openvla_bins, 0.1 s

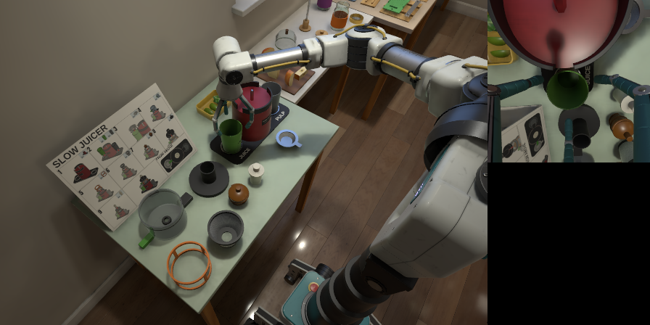R -45 -139 1125, 0 57 82, 33 78 -53, 100, tips 0 -56 200, 49 28 200, -49 28 200. Base. Camera 990, 0 -57 -82

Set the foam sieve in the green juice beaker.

139 129 114 128 127 127 147 128 128 128 128 128 128 128 128 128 128 128 128
